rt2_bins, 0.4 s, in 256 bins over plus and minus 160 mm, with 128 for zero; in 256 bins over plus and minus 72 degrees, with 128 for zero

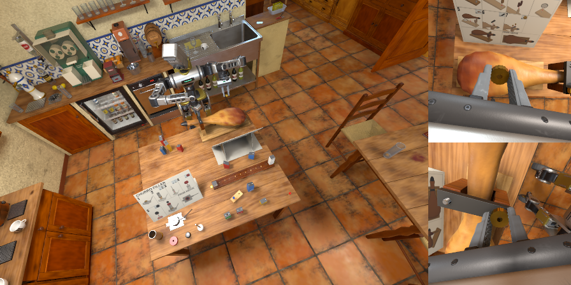R 393 -21 272, 0 -1 -100, -86 -51 0, 27. L 430 248 412, 50 -7 -87, -13 -99 0, 27. Base. Camera 1491 -58 1421, -55 6 -83, 31 94 -14

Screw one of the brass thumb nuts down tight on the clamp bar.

0 128 128 128 128 128 95 255 128 128 128 128 128 128 255 128 128 128
